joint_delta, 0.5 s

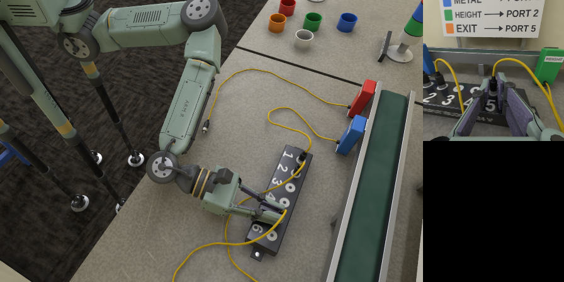R joints 3 106 107 108 159 87 -111, 742 -454 58, 95 -27 -18, -27 -96 1, 14. Torso joints 569. Camera 633 -666 634, -5 55 -83, 100 6 -1

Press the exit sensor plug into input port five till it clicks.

R499500498500501499500518
